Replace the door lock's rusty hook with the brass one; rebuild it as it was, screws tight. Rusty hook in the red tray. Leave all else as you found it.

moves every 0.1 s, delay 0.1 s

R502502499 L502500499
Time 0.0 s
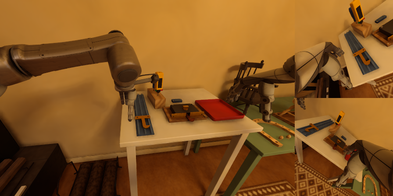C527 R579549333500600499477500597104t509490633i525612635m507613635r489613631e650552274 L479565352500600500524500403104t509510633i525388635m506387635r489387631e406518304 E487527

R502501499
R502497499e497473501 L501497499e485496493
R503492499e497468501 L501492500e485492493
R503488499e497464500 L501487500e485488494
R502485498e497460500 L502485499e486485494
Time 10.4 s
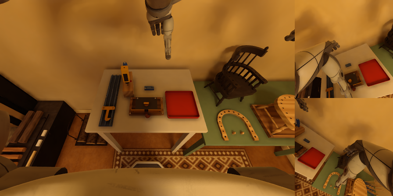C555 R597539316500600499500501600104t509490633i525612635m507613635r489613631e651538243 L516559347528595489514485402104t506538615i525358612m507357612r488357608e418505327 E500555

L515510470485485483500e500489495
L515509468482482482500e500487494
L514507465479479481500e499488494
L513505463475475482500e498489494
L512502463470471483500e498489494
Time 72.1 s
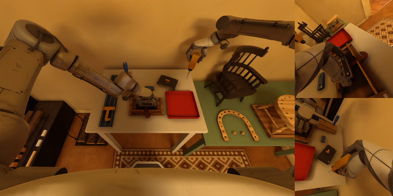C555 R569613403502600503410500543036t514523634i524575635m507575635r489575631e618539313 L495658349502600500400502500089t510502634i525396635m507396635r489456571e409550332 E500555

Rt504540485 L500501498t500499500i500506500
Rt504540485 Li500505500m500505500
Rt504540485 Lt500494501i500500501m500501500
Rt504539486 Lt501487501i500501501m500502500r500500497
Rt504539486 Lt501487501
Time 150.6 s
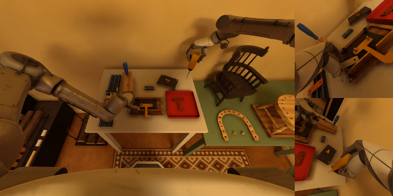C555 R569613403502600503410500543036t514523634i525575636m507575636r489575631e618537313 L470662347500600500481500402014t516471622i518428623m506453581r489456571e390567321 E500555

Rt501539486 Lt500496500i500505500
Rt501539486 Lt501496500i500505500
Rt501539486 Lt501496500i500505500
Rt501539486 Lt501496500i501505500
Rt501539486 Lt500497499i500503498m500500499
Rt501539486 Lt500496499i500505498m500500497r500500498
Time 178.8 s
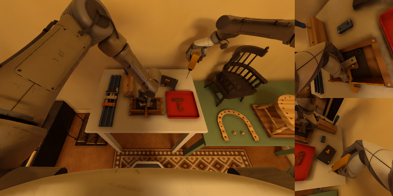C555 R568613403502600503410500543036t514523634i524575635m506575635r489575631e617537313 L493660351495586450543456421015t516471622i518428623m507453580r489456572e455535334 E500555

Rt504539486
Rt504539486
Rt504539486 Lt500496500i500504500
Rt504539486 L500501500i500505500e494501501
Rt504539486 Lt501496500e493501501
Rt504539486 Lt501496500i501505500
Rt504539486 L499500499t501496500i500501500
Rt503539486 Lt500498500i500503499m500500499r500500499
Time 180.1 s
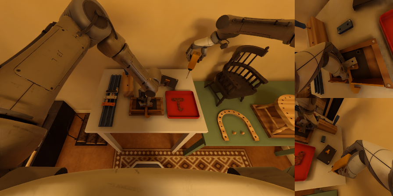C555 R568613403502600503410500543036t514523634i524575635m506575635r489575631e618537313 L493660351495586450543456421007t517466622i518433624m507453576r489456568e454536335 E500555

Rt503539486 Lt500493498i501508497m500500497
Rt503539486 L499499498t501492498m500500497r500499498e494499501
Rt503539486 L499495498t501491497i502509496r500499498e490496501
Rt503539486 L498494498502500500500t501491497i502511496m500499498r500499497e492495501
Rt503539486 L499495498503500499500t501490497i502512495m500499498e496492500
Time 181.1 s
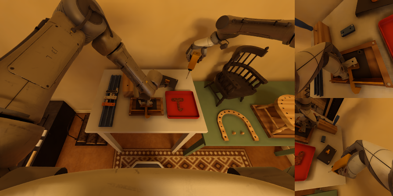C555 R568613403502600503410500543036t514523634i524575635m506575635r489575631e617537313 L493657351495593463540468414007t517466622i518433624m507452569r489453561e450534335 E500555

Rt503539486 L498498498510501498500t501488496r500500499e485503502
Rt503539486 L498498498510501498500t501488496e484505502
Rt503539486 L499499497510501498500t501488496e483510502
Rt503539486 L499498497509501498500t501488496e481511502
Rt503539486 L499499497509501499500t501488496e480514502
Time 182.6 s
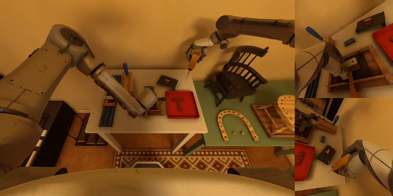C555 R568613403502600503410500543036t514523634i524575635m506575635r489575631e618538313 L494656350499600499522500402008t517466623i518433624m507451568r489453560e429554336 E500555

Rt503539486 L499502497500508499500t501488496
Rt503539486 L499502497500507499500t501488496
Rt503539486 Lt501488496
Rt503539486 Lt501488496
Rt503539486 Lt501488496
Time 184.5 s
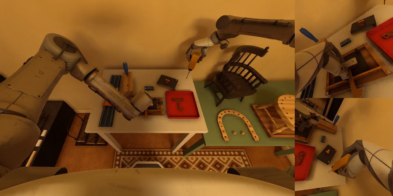C555 R568613403502600503410500543036t514523634i524575635m506575635r489575631e618537313 L494657349504600501511500401008t517466623i518433624m507451568r489453560e422559334 E500555

Rt502539486 L499502499t501488496
Rt502539486 Lt501488496
Rt502539486 L499502499t501488496
Rt502539486 L499502499t501488496
Rt502539486 Lt501488496
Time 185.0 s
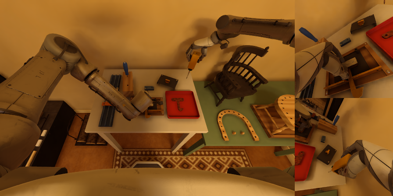C555 R568613403502600503410500543036t514523634i524575635m506575635r489575631e618537313 L494658349504600501511500401008t517466623i518433624m507451568r489453560e422560334 E500555

Rt502539486 Lt501488496
Rt502539486 Lt501488496
Rt502539486 Lt501488496
Rt502539486 Lt501488496
Rt502539486 Lt501488496
Rt502539486 Lt501488496
Rt502539486 L499502499t501488496
Rt502539486 L499504499t501488496
Rt502539486 L499505499500500499500t501488496
Rt502539486 L499506499t501488496
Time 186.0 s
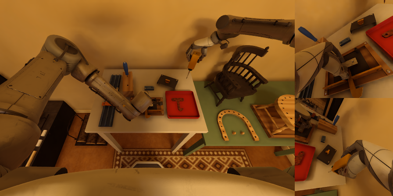C555 R568613403502600503410500543036t514523634i524575635m506575635r489575631e618537313 L494659349505600500511500401008t517466623i518433624m507451568r489453560e422561334 E500555

Rt502539486 L499506499t501488496
Rt502539486m500488496 L499506499501500499500t501488496
Rt502539486 L499504499t501488496
Rt502539486 L499503499500500499500t501488496
Rt502539486 L499502499t501488496
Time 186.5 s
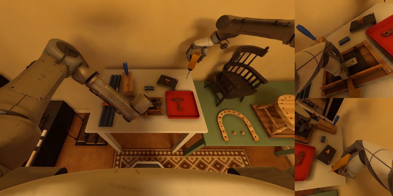C555 R568613403502600503410500543036t514523634i524575635m507575635r489575631e618537313 L494661350506600501511500401008t517466623i518433624m507451568r489453560e421564333 E500555

Rt502539486 L499502499500500499500t501488496
Rt502539486 Lt501488496
Rt502539486 Lt501488496
Rt502539486 Lt501488496
Rt502539486 Lt501488496
Rt502539486 Lt500489496i502512494
Rt502539486 L499500499t500495499i501505498
Rt502539486 L499499499t500501500i500499500
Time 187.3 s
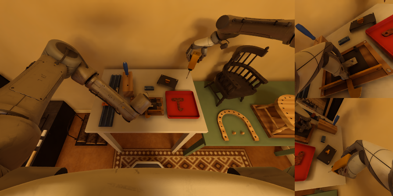C555 R568613403502600503410500543036t514523634i524575635m507575635r489575631e618538313 L494662350507600501511500401008t517466623i518433624m507451568r489453560e421564333 E500555

Rt502539486 L499497499
Rt502539486 L499496499
Rt502539486 L499490498t500502500i500497500m500501502r500501502e498485502
Rt502539486i499478493 L499483498t499504500i499495500m500502507r500501505e498478503
Rt502539486 L499479499i499496500m500502508r500501506e498476503
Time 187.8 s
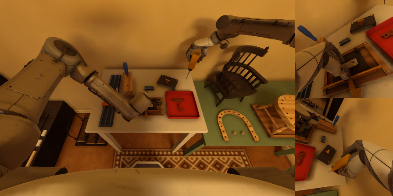C555 R568613403502600503410500543036t514523634i524575635m507575635r489575631e618538313 L494658349507600501511500401011t516468623i518430624m507452570r489454562e420560334 E500555

Rt502539486 L499480499m500501508r500501506e496478502
Rt502539486 L499487499i500500499m500500506r500501505e496484501
Rt502539486 L499494499t500500499r500502505e499489501
Rt502539486 Lr500501503
Rt502539486
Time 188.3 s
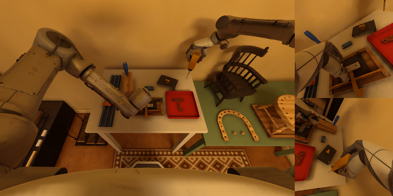C555 R568613403502600503410500543036t514523634i525575635m507575635r489575631e618538313 L494651349507600501511500401014t516471622i518428623m507453579r489457571e420555334 E500555

Rt502539486 Lm500500501
Rt502539486 Lt500501502i500497503m500500503
Rt502539486 Lt498509509i500487510m499501515
Rt502539486 Lt495524513i502474513m498484539
Rt502539486 Lt494533509i504470508m499450550
Rt502539486 Lt495528502i506478502m501437537
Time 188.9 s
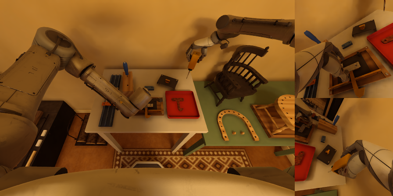C555 R568613403502600503410500543036t514523634i525575635m507575635r489575631e618537313 L494651349507600501511500401042t513486634i518407636m505448609r489456571e420555334 E500555

Rt502539486 Li506487498m502457515
Rt502539486 Lt499508499i504493499m501476502
Rt502539486
Rt503539486 Lm500494500
Rt503539486 Lt500498501i501502501m500500499
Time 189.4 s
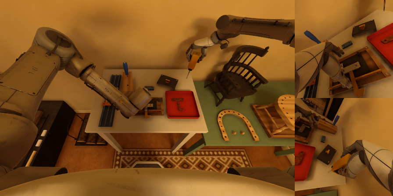C555 R568613403502600503410500543036t514523634i525575635m507575635r489575631e618537313 L494651349507600501511500401104t509509633i525388635m506388636r489456571e420555334 E500555

Rt503539486 L497500499500502500500t501495501i500506501m500505500
Rt503539486 L493500499500505500500
Rt503539486i497477493 L488500498500510501500t500496501i500501500m500501500
Rt503539486 L485500497501514501500t500501500m501500500
Rt503539486 L482499497501516501500t500499500i500501500m500501500e477483495
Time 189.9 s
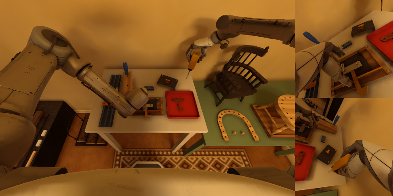C555 R568613403502600503410500543036t514523634i525575636m507575635r489575631e618537313 L491651349506600500501500400097t510505634i525392636m507391635r489456571e414553333 E500555

Rt503539485 L480499498500518501500t500492501i500505501m500505500r500500499e473482493
Rt503539485 L479499498500519501500t500484501i500508501m500508500r500500497e472481492
Rt503539486 L479500497500518501500t500503499i500498499m500500499r500500499e473482491
Rt503539486 L479499497500518500500t499507499i500497499m500497500r500500502e469485489
Rt503539486 L479499497500519501500e465491486
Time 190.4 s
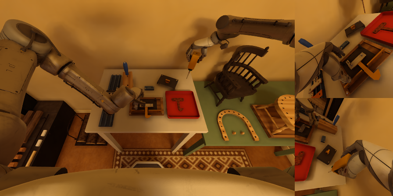C555 R569613403502600503410500543036t514523634i525575636m507575636r489575631e618537313 L481650348503600500470501405086t510498635i525396636m507396635r489456569e400547329 E500555

Rt503539486 L479499497501519501500e465492485
Rt503539486r500495499 L479499497501518501500e472487486
Rt503539486 L479500497500518501500
Rt503539486 L479500498500518501500
Rt503539486 L478500499500519500500
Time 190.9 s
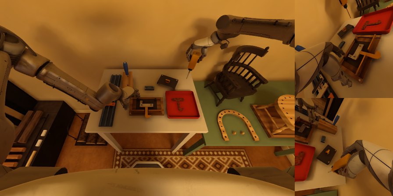C555 R569613403502600503410500543036t514523634i525575636m507575636r489576631e618537313 L471650347501600500440501420095t510505634i525394635m507393635r489456572e386544321 E500555

Rt503539486m499487495 L477501499500519500500
Rt503539486 L475503500500518500500
Rt503539486 L473504502500518500500
Rt503539486i498477492 L472505503500518500500
Rt503539486 L472506504500518500500
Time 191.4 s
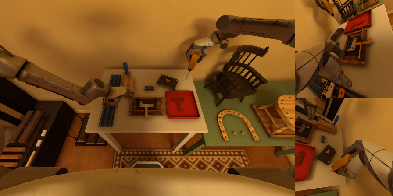C555 R569613403502600503410500543036t514523634i525575636m507575635r489575631e618538313 L458650348500600501416501445095t510505634i525394635m507393635r489456572e375544313 E500555

Rt503539486 L471507505500519499500
Rt503539486 L471507504499519499500
Rt503539486e497497502 L470507504499518500500e488509487
Rt503539486 L471506504500518500500e491510491
Rt503539486 L471507504500518500500e494507493
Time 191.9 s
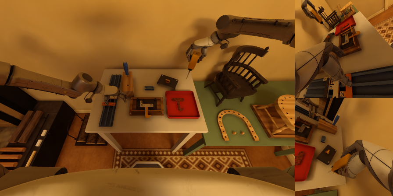C555 R569613403502600503410500543036t514523634i525575636m507575635r489575631e618538313 L443654350501600500403501476095t510505634i525394635m507393635r489456572e367550305 E500555

Rt503539486 L472507503500518499500
Rt503539486 L475510503500516500500
Rt503539486 L481516502500512500500
Rt503539486 L490518501500507500500
Rt503539486 L497517500
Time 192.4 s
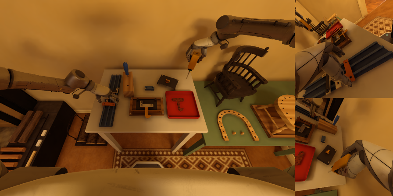C555 R569613403502600503410500543036t514523634i525575636m507575635r489575631e618538313 L431659352502600500400502503095t510505634i525394635m507393635r489456572e367557304 E500555

Rt504539486 L500511499
Rt504539486 L500505499
Rt504539486
Rt504539486
Rt504539486
Rt504539486
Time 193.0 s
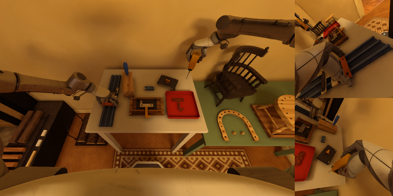C555 R569613403502600503410500543036t514523634i525575636m507575635r489575631e618538313 L431663352502600500400502504095t510505634i525394635m507393635r489456572e367559304 E500555

Rt504539486
Rt504539486
Rt504539486
Rt504539486 L501500499
Rt504539485
Rt504539485
Rt504539486
Rt504539486
Rt504539486 Li500502500m500502500
Rt504539485i497477492 L500502499t501497500i500505500m500505500
Rt504539485 L501502500
Rt504539486 Li500505500m500505500
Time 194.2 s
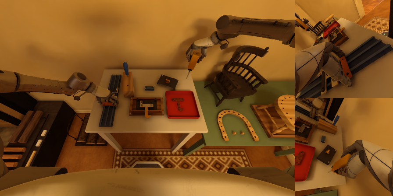C555 R569613403502600503410500543036t514523634i524575636m506575635r489575631e618538313 L431663353502600500400502504088t510502634i525398636m507397635r489456572e367559304 E500555

Rt504539486 Lt500498500i500505500m500505500
Rt504539486 Lt501497500i500505500m500505500
Rt504539486 Lt500501500i500499500m500505500
Rt504539486 Lt500497500i500501500m500501500r500500499
Rt504539486 Lt500491501i500503500m500502500r500500497
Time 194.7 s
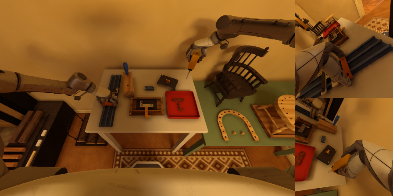C555 R569613403502600503410500543036t514523634i524575635m506575635r489575631e618538313 L431663353502600500400502504086t510503634i525400635m507401635r489456572e368559304 E500555

Rt504539486 Lt500489502i500505501
Rt504539486 Lt500490501i500505501m500504500r500500497
Rt504539486 Lt500491501m500505500r500500497
Rt504539486 Lt500492501r500500497
Rt504539486 Lt500492501r500500497
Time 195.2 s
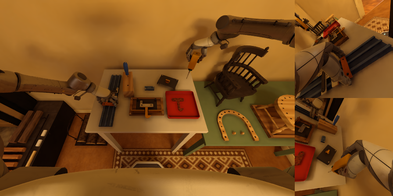C555 R569613403502600503410500543036t514523634i524575635m506575635r489575631e618538313 L431663353502600500400502504084t510501634i526401636m507401636r489456567e367559304 E500555

Rt504539486 L500499499t500491501r500500497
Rt504539486 L500493499t500491501r500499497
Rt504539486 L500487499t500491501r500499497
Rt504539486 L500484499t500491501r500499497
Rt504539486 L499487498t500491501r500499498
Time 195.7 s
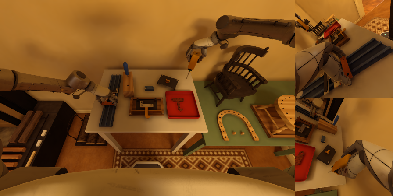C555 R569613403502600503410500543036t514523634i524575635m506575635r489575631e618538313 L431659353502600500400502504084t510501634i526401636m507401636r489455562e367556304 E500555

Rt503539486 L500493498
Rt503539486 L500498499t500491501r499498499
Rt503539486
Rt503539486
Rt503539486
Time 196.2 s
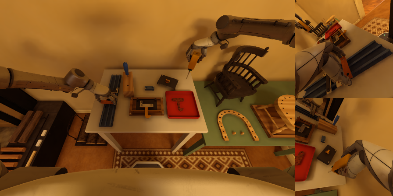C555 R569613403502600503410500543036t514523634i524575635m506575635r489575631e618538313 L431657353502600500400502504084t510501634i526401636m507401636r488453560e366554303 E500555

Rt503539486
Rt503539486 L503500499
Rt503539486 L511497498
Rt503539486 L521494498
Rt503539486 L534491497500499500500
Rt503539486 L544489496
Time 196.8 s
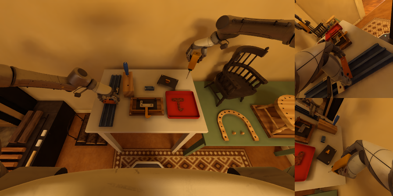C555 R569613403502600503410500543036t514523634i524575635m506575635r489575631e618538313 L440654352502600500400502503084t510501634i526401636m507401636r488453560e369553307 E500555

Rt503539486 L551489495499499500500
Rt503539486 L554491496
Rt503539486 L555494496499498499500
Rt503539486 L555496496
Rt503539486 L555498496
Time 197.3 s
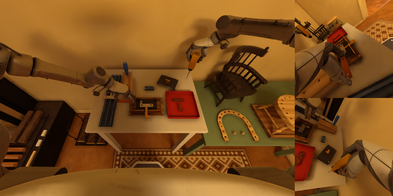C555 R569613403502600503410500543036t514523634i524575635m506575635r489575631e618537313 L467650351502600498400502501084t510501634i526401636m507401636r488453560e383550319 E500555

Rt503539486 L555500495500499499500
Rt503539486 L554500496500498499500
Rt503539486 L549502496
Rt503539486 L537507497
Rt503539486 L523511498
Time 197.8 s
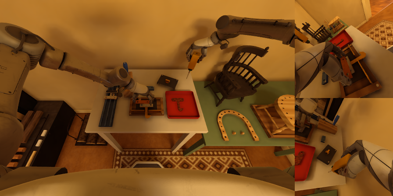C555 R568613403502600503410500543036t514523634i524575635m506575635r489575631e618537313 L493652349502600498400502499084t510501634i526401636m507401636r488453560e402551330 E500555

Rt503539486 L509513498500499499500
Rt503539486 L501510498
Rt503539486 L498506499
Rt503539486
Rt503539486
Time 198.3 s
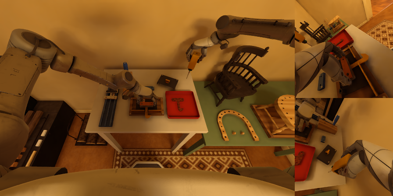C555 R569613402502600503410500543036t514523634i524575635m506575635r489575631e618537313 L496656349503600497400503498084t510501634i526401636m507401636r488453560e405555330 E500555

Rt503539486
Rt503539486
Rt503539486
Rt503539486
Rt503539486 L499500499
Rt503539486 L498500499
Rt503539486
Rt503539486
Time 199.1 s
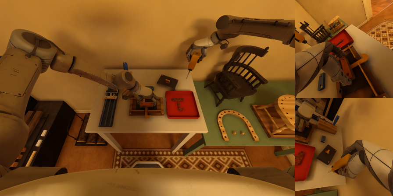C555 R569613402502600503410500543036t514523634i524575635m506575635r489575631e618537313 L495656349503600498400503498084t510501634i526401636m507401636r488453560e404555330 E500555

Rt503539486
Rt503539486m500488496
Rt503539486
Rt502539486 L499502499
Rt502539486 L499504499
Rt502539486 L499506499
Rt502539486 L499507499
Rt502539486 L499509499
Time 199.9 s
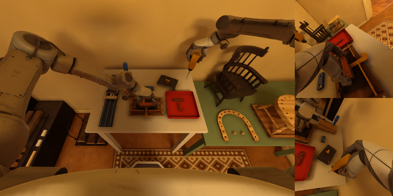C555 R569613403502600503410500543036t514523634i524575635m507575635r489575631e618537313 L495658349503600498400503498084t510501634i526401636m507401636r488453560e405557330 E500555

Rt502539486 L499510499
Rt502539486 L499507499
Rt502539486
Rt502539486
Rt502539486
Rt502539486 L499501499i499504500m500504500
Rt502539486 Lt501496500i500502500m500502500
Rt502539486 L499499499t500501500i500499500m500499500
